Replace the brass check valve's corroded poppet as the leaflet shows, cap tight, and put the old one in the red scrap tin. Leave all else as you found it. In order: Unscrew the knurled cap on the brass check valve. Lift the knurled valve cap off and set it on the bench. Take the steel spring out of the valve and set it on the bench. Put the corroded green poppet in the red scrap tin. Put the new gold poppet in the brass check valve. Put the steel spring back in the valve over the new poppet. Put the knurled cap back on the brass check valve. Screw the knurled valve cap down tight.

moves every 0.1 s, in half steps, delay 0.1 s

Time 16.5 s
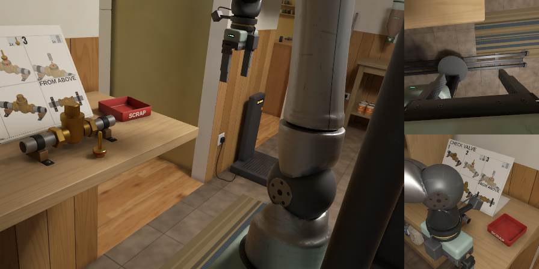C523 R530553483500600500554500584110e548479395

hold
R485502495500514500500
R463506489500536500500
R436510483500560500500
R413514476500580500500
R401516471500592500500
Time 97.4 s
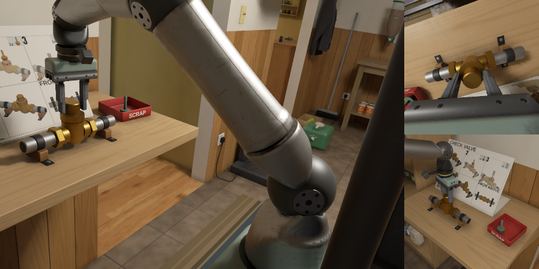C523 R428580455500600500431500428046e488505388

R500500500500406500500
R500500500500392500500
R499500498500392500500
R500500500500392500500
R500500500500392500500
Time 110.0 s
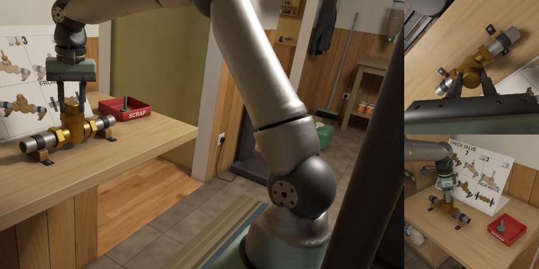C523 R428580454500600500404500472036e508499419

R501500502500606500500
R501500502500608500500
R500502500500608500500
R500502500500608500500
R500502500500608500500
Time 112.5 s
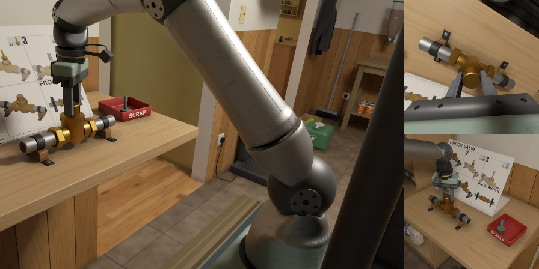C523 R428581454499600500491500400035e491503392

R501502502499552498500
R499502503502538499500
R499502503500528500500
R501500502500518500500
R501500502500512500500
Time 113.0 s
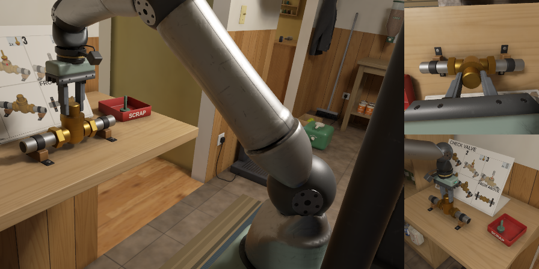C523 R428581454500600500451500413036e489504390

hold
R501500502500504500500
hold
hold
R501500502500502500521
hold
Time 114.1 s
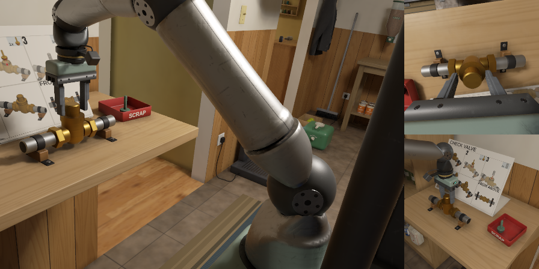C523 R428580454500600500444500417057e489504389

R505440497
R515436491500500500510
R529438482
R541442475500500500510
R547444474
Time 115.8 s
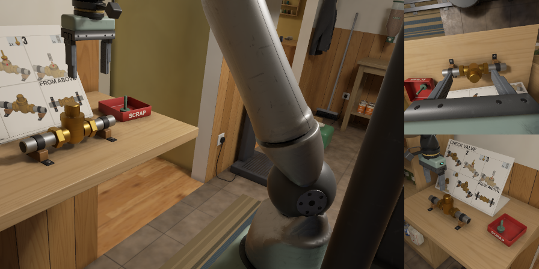C523 R441553447500600500444500417081e506491383

done
